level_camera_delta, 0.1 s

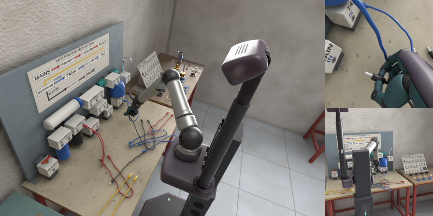R -131 1057 1200, -59 78 -22, 31 47 82, 0, tips 18 36 104, 19 57 107, 6 45 62, -10 43 56, -22 42 51. Base. Camera 1161, 9 62 78, 99 -14 0

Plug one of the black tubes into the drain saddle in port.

R441546529497502504499t504528478i508468473m500500500r500500499l500500500 B500500500
